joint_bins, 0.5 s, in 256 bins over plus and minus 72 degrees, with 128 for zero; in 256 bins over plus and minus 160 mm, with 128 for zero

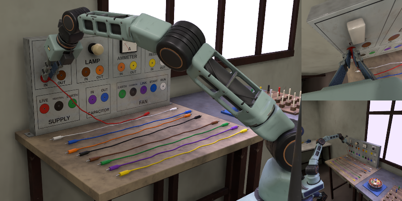R joints -49 47 -51 54 25 46 14, 776 273 222, 73 0 -68, 0 -100 -1, 11. Torso joints 220. Base. Camera -422 831 504, 74 -62 -28, -64 -77 2

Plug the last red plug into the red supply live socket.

128 128 128 129 128 128 128 44 128 128 128 128
